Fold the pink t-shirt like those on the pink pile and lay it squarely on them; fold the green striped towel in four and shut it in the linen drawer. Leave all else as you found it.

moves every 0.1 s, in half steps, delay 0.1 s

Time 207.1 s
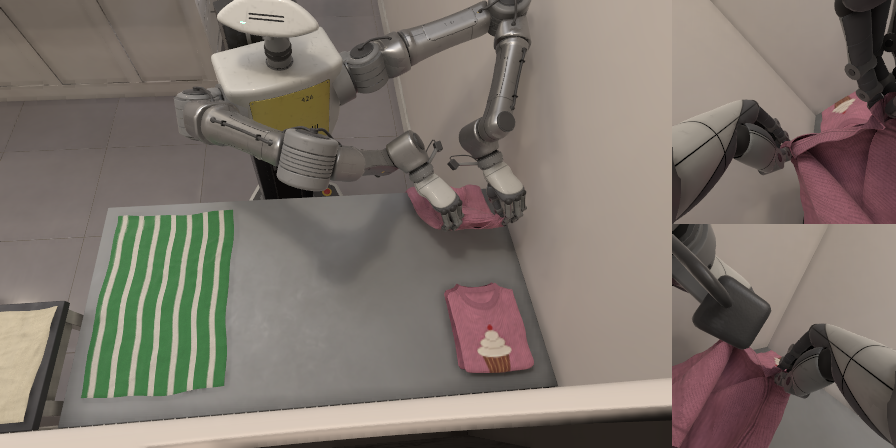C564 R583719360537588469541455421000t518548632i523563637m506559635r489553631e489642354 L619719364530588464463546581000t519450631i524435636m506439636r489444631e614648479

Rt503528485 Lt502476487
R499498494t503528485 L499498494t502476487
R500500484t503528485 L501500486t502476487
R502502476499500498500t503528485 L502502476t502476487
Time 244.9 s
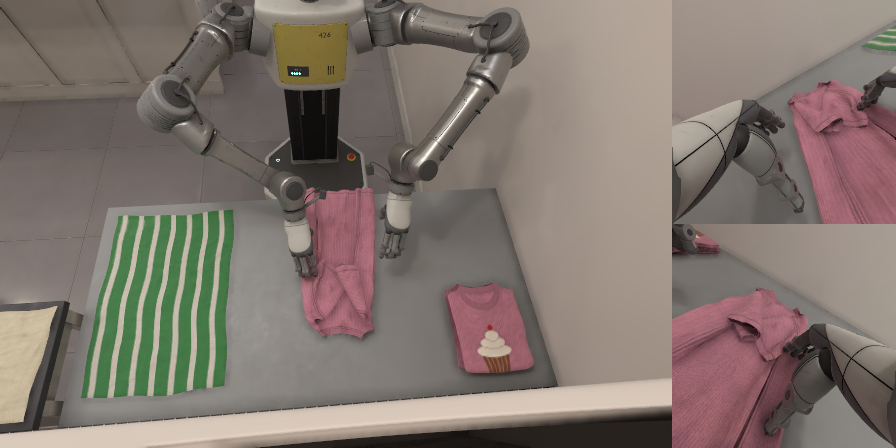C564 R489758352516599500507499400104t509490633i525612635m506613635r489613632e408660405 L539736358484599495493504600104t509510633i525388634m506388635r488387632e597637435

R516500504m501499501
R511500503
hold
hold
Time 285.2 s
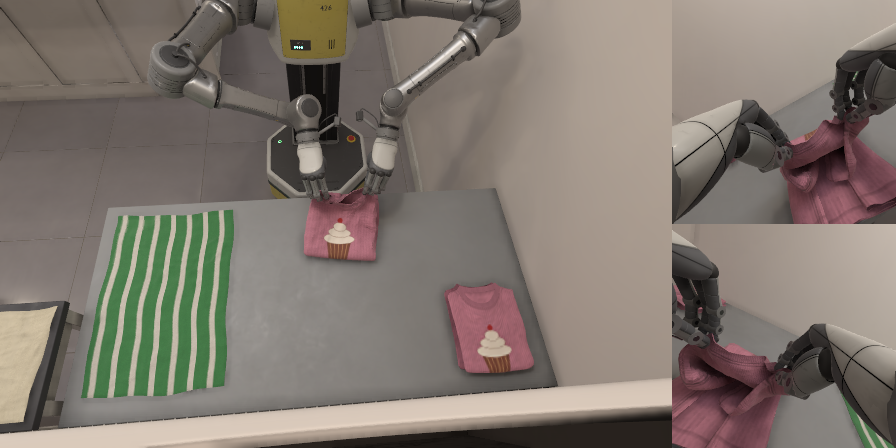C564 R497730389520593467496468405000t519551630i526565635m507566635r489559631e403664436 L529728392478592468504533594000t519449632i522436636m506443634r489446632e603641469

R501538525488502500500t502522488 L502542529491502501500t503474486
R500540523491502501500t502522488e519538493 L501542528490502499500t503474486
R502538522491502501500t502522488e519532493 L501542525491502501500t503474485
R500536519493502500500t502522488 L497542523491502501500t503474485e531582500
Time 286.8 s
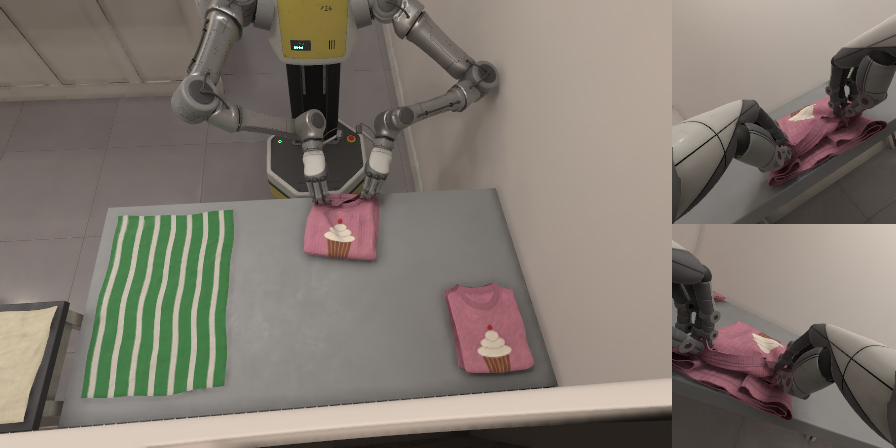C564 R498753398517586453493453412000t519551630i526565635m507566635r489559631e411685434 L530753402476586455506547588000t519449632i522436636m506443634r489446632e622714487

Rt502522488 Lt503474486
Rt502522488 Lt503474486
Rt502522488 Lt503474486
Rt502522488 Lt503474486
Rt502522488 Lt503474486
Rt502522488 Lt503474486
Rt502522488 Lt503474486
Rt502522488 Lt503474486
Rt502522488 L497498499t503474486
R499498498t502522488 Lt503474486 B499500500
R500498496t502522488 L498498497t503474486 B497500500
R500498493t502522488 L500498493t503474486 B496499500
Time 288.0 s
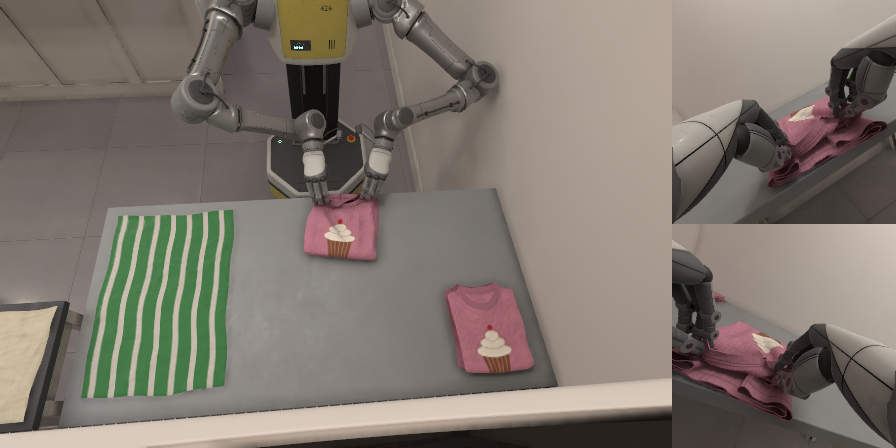C564 R498753398517587453493453412000t519551630i526565635m507566635r489559631e411685434 L530753402476586455506547588000t519449632i522436636m506443634r489446632e622714487

R500498493t502522488 L502498492t503474486 B494499500
R500498488t502522488 L500498488t503474486 B493499500
R501498486t502522488 L501498486t503474486 B492499500
R504496484t502522488 L501498483t503474486 B491499500
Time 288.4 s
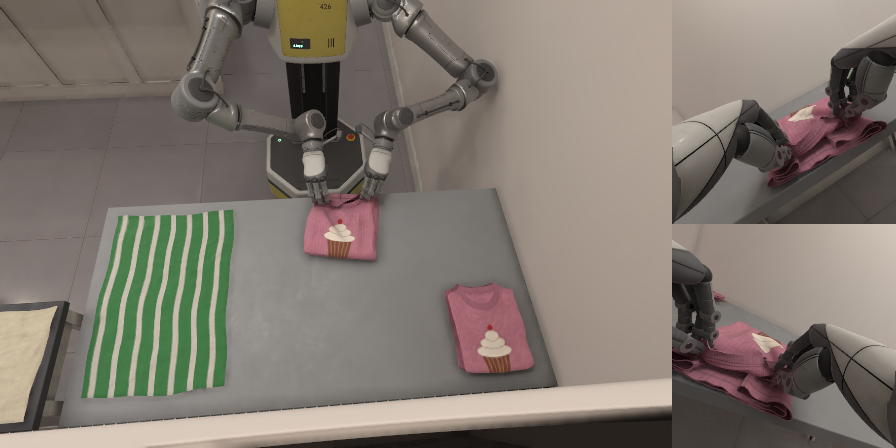C564 R497753398517587453493453412000t519551630i526565635m507566635r489559631e410685436 L529753402476586455507547588000t519449632i522436636m506443634r489446632e621714489

R504498479t502522488e506494499 L504498479t503474486 B489499500
R503498477498500501500t502522488 L505496478t503474486 B487499500
R503498477t502522488 L504496476t503474486 B486498500
R503498475t502522488 L503498475t503474486 B486498500
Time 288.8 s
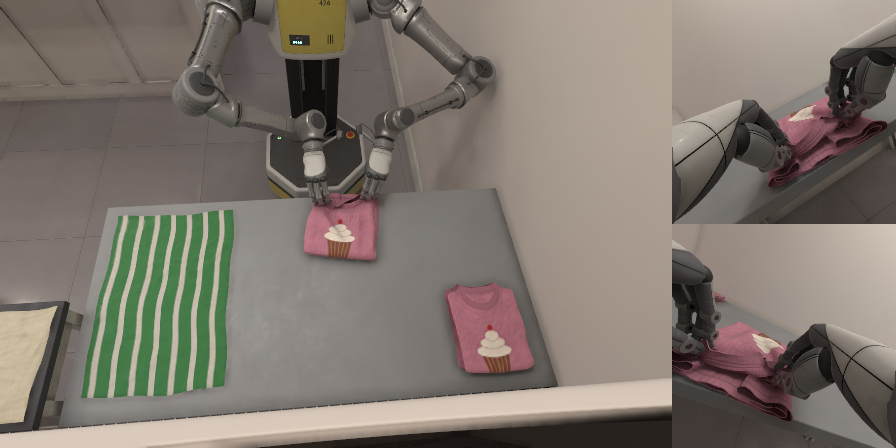C564 R498753398517586453494453412000t519551630i526565635m507566635r489559631e411684440 L530753402476586455507547588000t519449632i522436636m506443634r489446632e619713491

R504498472t502522488 L502498473t503474486 B485498500
R503500470t502522488e506500499 L503498470t503474486 B484498500
R503500470t502522488e511498498 L505498469t503474486 B483498500
R503496470t502522488e511500498 L505496469t503474486 B483498500
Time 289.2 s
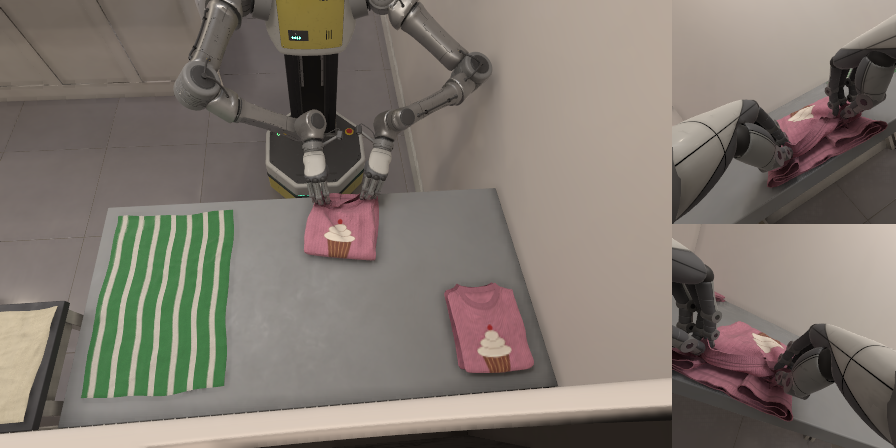C564 R498753398517586453494453412000t519551630i526565635m507566635r489559631e410684446 L530753402476586455507547588000t519449632i522436636m506443634r489446632e617712495

R505496469t502522488e511500498 L505496469t503474486 B483498500
R504500467t502522488e512506497 L506500468t503474486 B483498500
R505498466t502522488e511502498 L505498466t503474486 B482498500
R506496468t502522488e509502499 L506496468500500500500t503474486 B482498500
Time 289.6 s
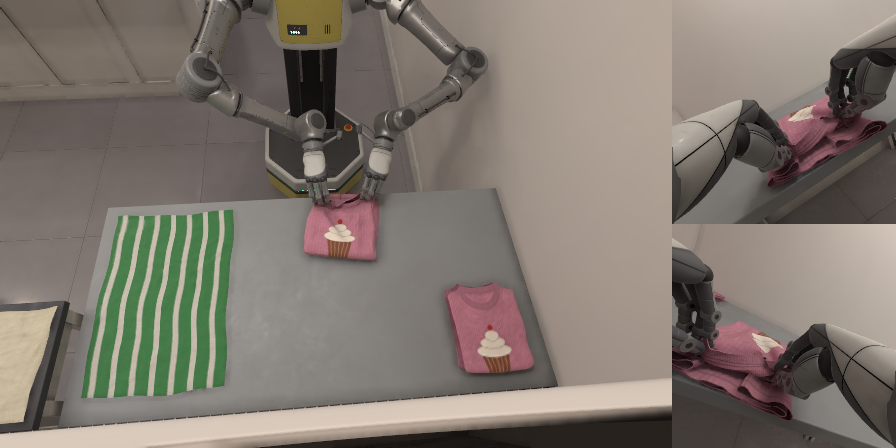C564 R498753398517586453494453412000t519551630i526565635m507566635r489559631e411684452 L530753402476586455507547588000t519449632i522436636m506443634r489446632e614710499

R506496468t502522488e515502498 L505496469t503474486 B482498500
R505498469t502522488 L505496469t503474486 B483498500
R504498467t502522488 L504498467t503474486 B483498500
R503498470t502522488 L505498469t503474486 B484498500
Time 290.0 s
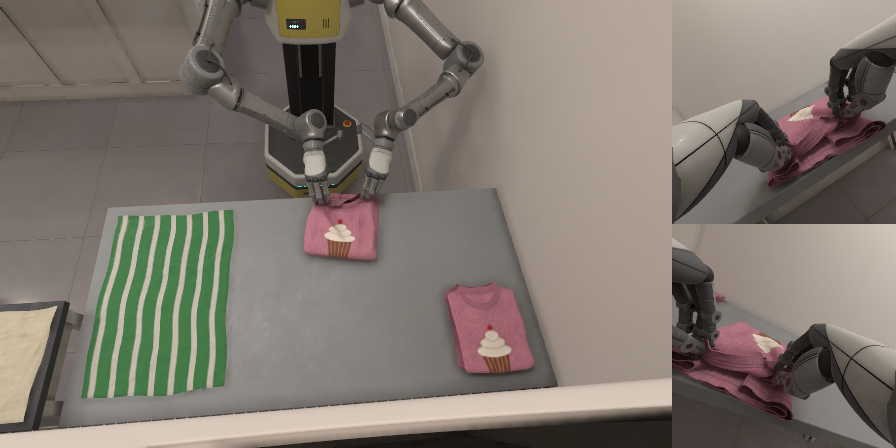C564 R498753398517586453494453412000t519551630i526565635m507566635r489559631e412684459 L530753402476586456507547588000t519449632i522436636m506443634r489446632e611709503

R504496472t502522488 L505498474t503474486 B485498500
R503498475t502522488 L505498474t503474486 B485498500
R503498475t502522488e513502499 L503498475t503474486 B486498500
R503498477t502522488e513502499 L503498477t503474486 B487498500
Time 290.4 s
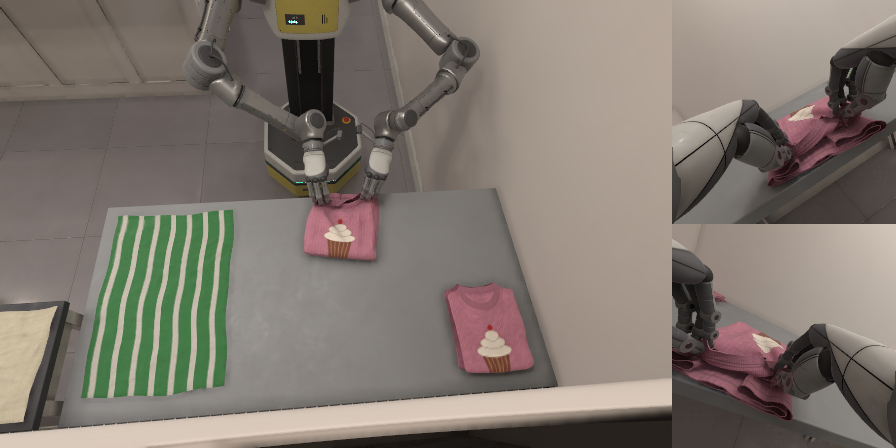C564 R498753398517587453494453412000t519551630i526565635m507566635r489559631e412685465 L530753402476586456507547588000t519449632i522436636m506443634r489446632e607707506

R502496480t502522488e515502498 L502496480t503474486 B488498500
R502498480t502522488 L502498480t503474486 B489499500
R502496485t502522488 L502496485t503474486 B491499500
R502498487t502522488 L502498487t503474486 B492499500
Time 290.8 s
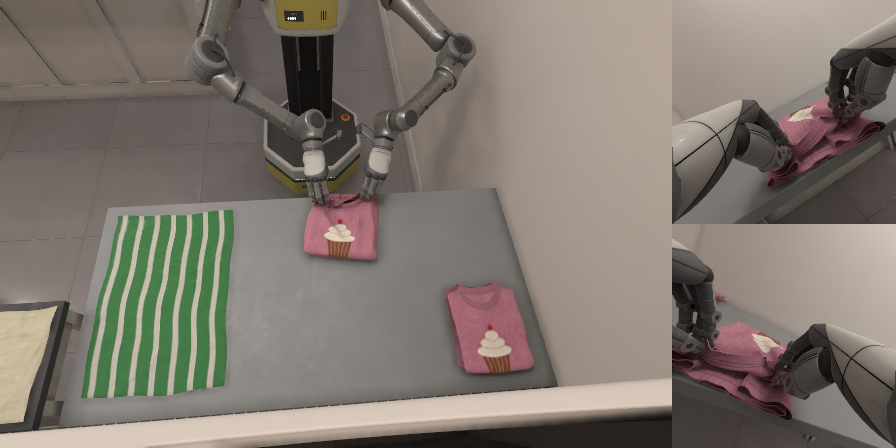C564 R498753398517586453494453412000t519551630i526565635m507566635r489559631e414684470 L529753402476586456507547588000t519449632i522436636m506443634r489446632e604706509

R501500490t502522488 L501498490t503474486 B493499500
R500498493t502522488 L499498491t503474486 B495500500
R500496496t502522488 L500496496t503474486 B497500500
Rt502522488 L499498498t503474486
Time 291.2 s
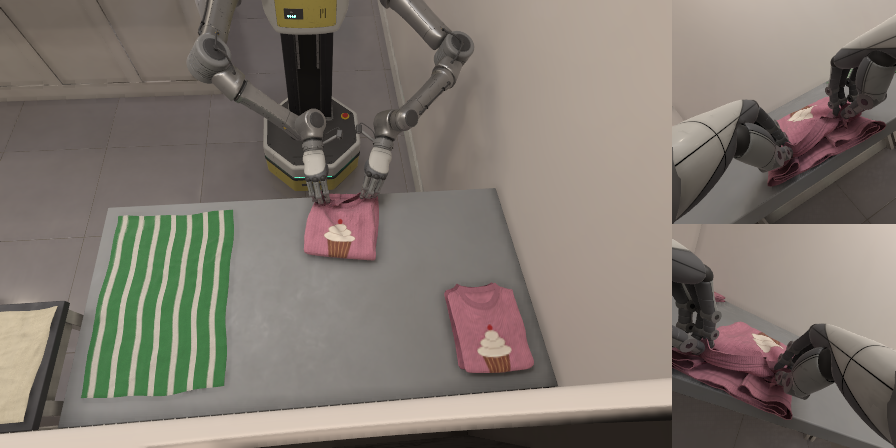C564 R498753398517586453494453412000t519551630i526565635m507566635r489559631e414685473 L530753403476586456507547588000t519449632i522436636m506443634r489446632e603705510

Rt502522488 Lt503474486
Rt502522488 Lt503474486
Rt502522488 Lt503474486
Rt502522488 Lt503474486
Rt502522488 Lt503474486
Rt502522488 Lt503474486
Rt502522488 Lt503474486
Rt502522488 Lt503474486
Rt502522488 Lt503474486
Rt502522488 Lt503474486
Rt502521489 Lt503474486
R499498505503500498500t501514493i496484494m499491496r500502500 L498498504504500500500t501482490i500520492m500504498r500498500
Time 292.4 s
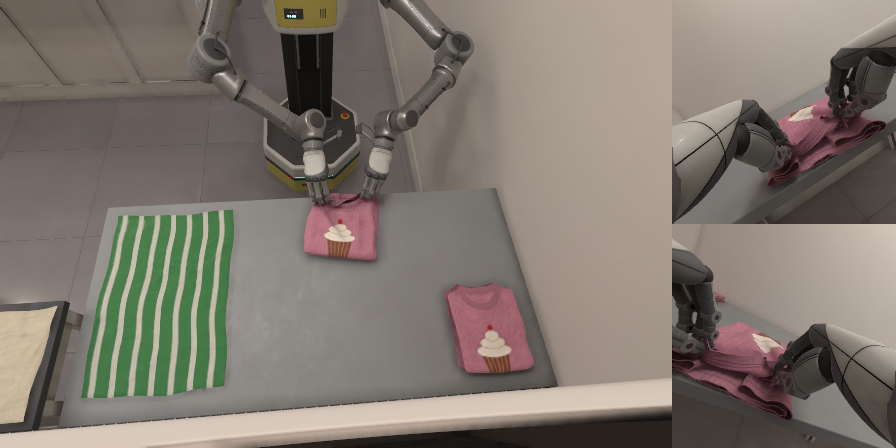C564 R498753398517586452494453412000t519551630i526565635m507566635r489559631e414685473 L530753402476586456507547588000t519449632i522436636m506443634r489446632e603705510

R499500510508500498500t499500500i498492498m499495499r500504500 L499498505507500500500t500496498i501512496m500501500r500496500
R498500513511500498500t497485504i499502500m500502500r500509500 L498498508511500498500t498511502i502502499m501494501r500492500
R498500513513500499500i500499500m500499500r500504500 L499498510513500499500i502503499m501496502r500495500
R498496513515500498500t497483503i500505500m500504500r500505500 L498496513515500498500t497514503i501500499m501493502r500494500
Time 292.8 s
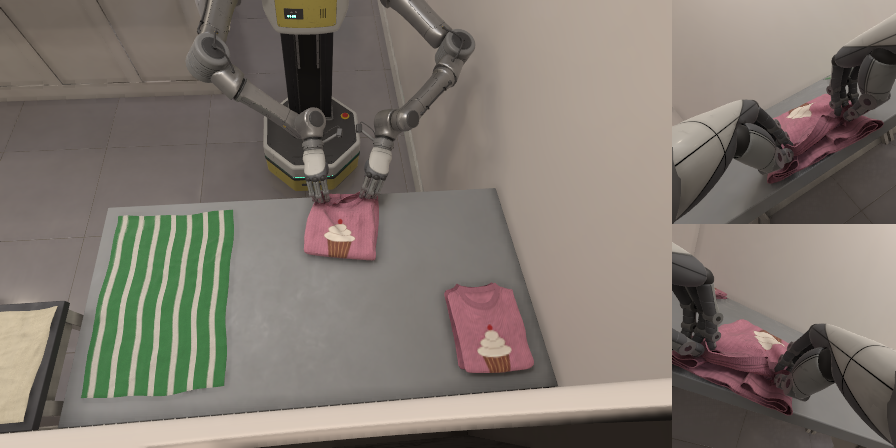C564 R498753400518589457493458410006t517543633i525564635m506565635r489565631e414684473 L530753404477589461507542591000t518454633i524438636m506440635r489440631e602703509

R498496513516500500500t499495501i500501500m500501500r499500500 L499496514515500498500t499507502i501499500m500498501r500498500
R498496513514500501500t499496500i500504500m500504500r500504500 L499496514515502498500t499505501i500495500m500496500r500495500
R498496513513500499500t500501500i500501500m500501500r500501500 L499496514513502499500t500499499i500499500m500500499r500499500
R499496517513500499500t500497500i500505500m500504500r500505500 L499494517512500497500t500502499i500496500m500497499r500496500
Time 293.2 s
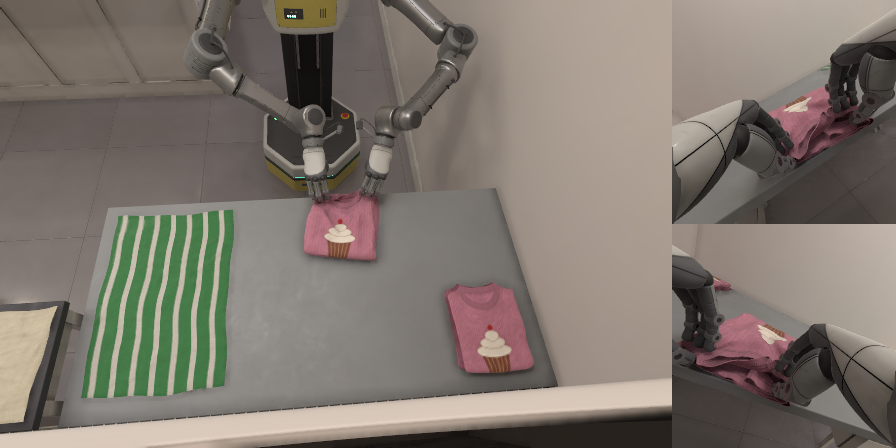C564 R498753403518593467493468406019t516533634i525567635m506568635r489568631e413681473 L530753406477593470508532594012t516464635i525436635m507436636r489435631e602697508

R498496524511502503500t500499500i500501500m500501500r500501500e508480498 L499494522511498495500t500500499i499500500m500500499r499500500
R500488523507502503500t499496500i500504500m500504500r500504500 L500486516t499503500i500497500m500496500r500497500
R500480516t500499500i500501500m500501500r500501500 L504480507m500498500
R498480501t499496500i500504500m500504500r500504500 L507480489t499505500i500495500m500495500r500495500
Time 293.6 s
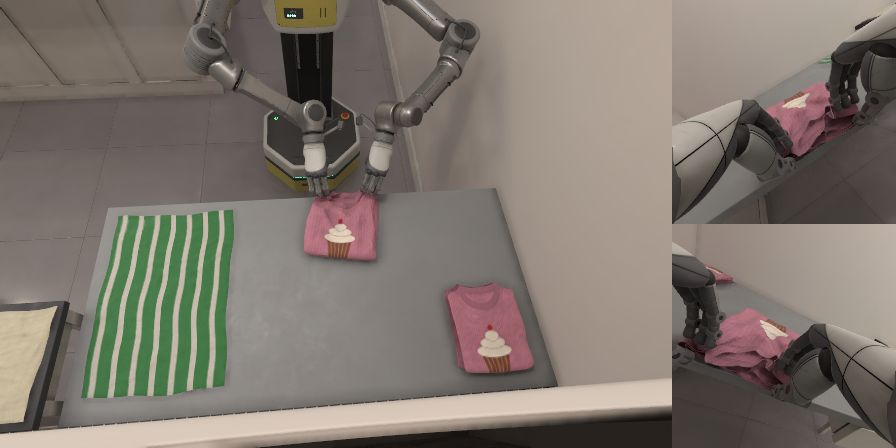C564 R498752407517595473492474404025t515530635i525571635m506571635r489572631e413677473 L531752409479595476507526596016t516465634i525434635m507433635r489433631e603693507

R494484487t500499500i500501500m500501500r500501500 L511484472t500501500i500498500m500499500r500499500
R496496482502500499500t499496500i500504500m500503500r500504500 L509496464503500501500t499504500i500496500m500496500r500496500
R497504480504500500500t499494500i500506500m500506500r500506500 L505506466504500500500t499506500i500494500m500494500r500494500
R501506490t499491499i500509500m500509500r500509500 L502506480t498509500i500491500m500491500r500490500
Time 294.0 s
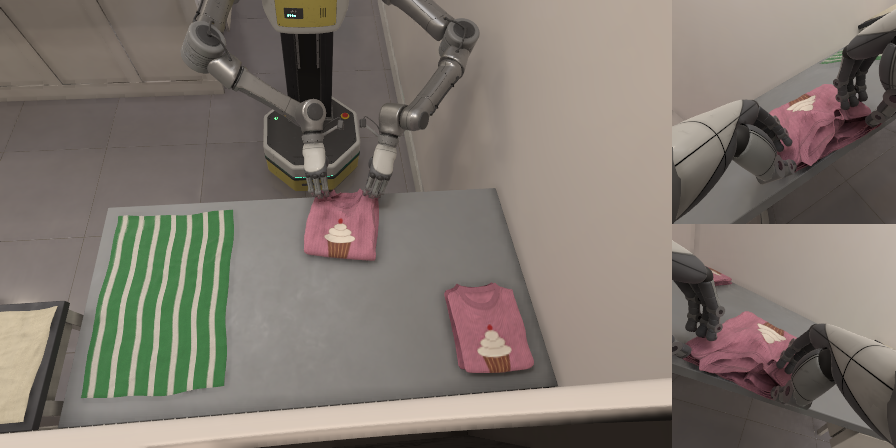C564 R498750404517595474492475404031t515527635i525574635m506574635r489575631e413676473 L533750404479595477507525597024t515469634i525429635m507429635r489429631e601691506

Rt498490499i500510500m500510500r500510500 Lt498510500i500490500m500490500r500490500
R498498504t498489500i500511500m500511500r500511500 Lt498511500i500489500m500489500r500489500
Rt498490500i500510500m500509500r500509500 Lt498511500i500489500m500489500r500489500
Rm500506500r500506500 L497498502t498510500i500490500m500490501r500490500
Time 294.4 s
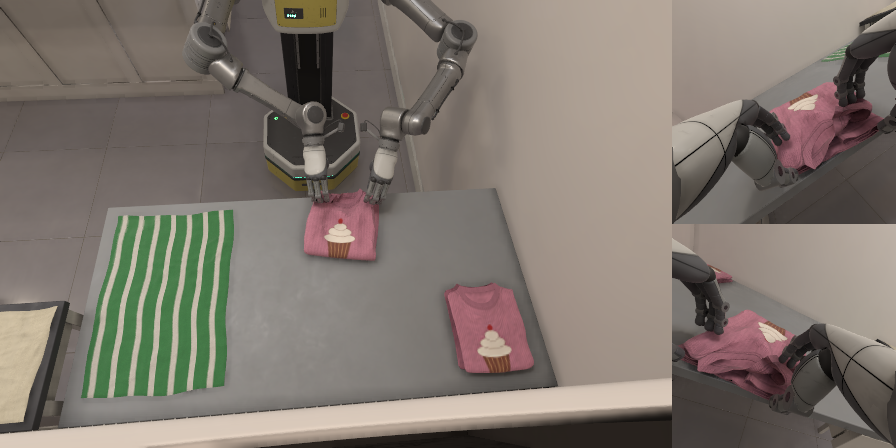C564 R498751403517595475492476403057t513515634i525587635m506588635r489588632e414676473 L533751402479595478507524597049t513482634i525416635m507416635r489415632e600692504

R498498501 Lm500494500r500494500
R498498501t500499500
R498498501 L497498502
hold
R498498501
hold
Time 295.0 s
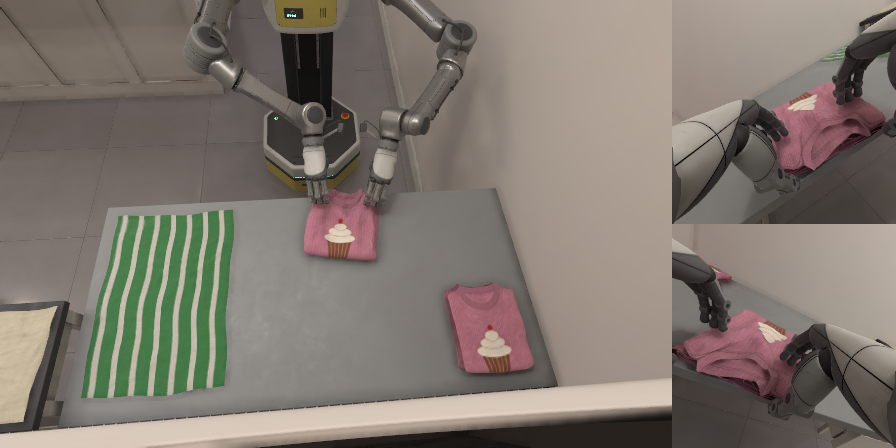C564 R498751403517595475492476403066t512510634i525592635m506591635r489592631e414677473 L533751402479595478507524597065t512490634i525408635m507408635r489408632e599692504

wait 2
R498510501 L495512499
R500524500 L491524496
R500532500e510526501 L492532498
R498530501e508520502 L496528500
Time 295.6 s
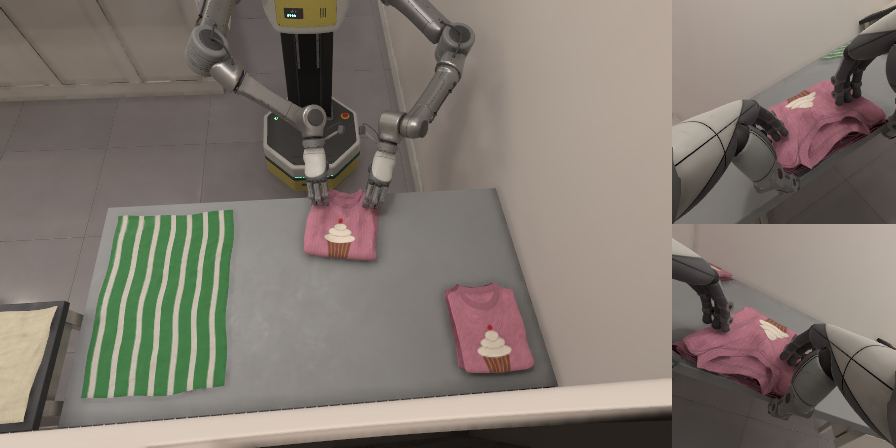C564 R498754402517595475492476403066t512510634i525592635m506591635r489592631e414679473 L532754401479595478507524597065t512490634i525408635m507408635r489408632e598693503

R498522504 L499522503
R498514504 L499514503
R498510504 L498510504
L498504504
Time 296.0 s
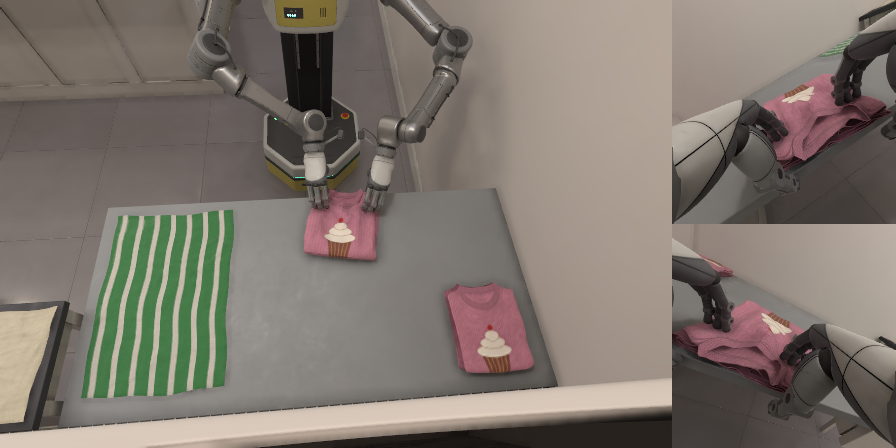C564 R498758403517595475492476403066t512510634i525592635m506592635r489592631e415682473 L532759401479595478508524597066t512490634i525408635m507408635r489408632e597696503

R498504504500498500500 L497500507500498500500
R495502508500496500500i500499500 L497500511
R494502513502496499500 L495500519500496500500i500501500
R494502518502494499500m500498500 L494500525502494499500m499501501
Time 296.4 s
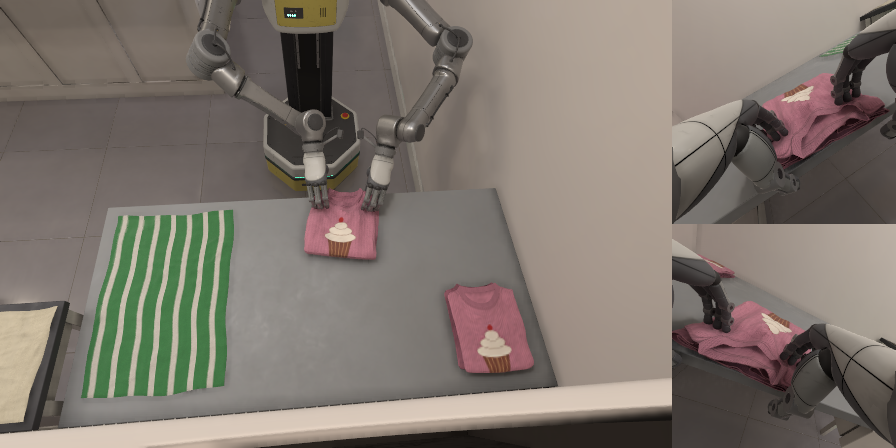C564 R498758403517595474494475403066t512510634i525592635m507593635r489592631e414682473 L532759402479595477507525597066t512490634i525408635m507407635r489407632e598696504

R495502519502492499500 L494500529502492499500
R494502520502492499500 L494500529500492500500
R494502520503492501500 L494500529500494500500m500502500
R495502522503492501500 L493500530502494499500m500503500
